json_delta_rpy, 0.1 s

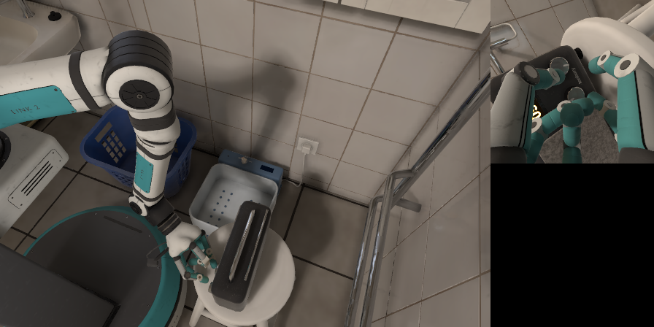R 126 -428 513, -29 -81 -51, 95 -17 -27, 37, tips 0 -29 147, 43 -14 147, 17 23 147, 13 -18 90, 15 5 117. Camera -61 -602 1376, 51 21 -83, 38 -93 0

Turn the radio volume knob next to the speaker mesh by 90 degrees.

{"arm": {"position": {"x": 3.6, "y": -5.0, "z": -0.3}, "rotation": {"roll": -0.2, "pitch": 4.8, "yaw": 0.0}}}
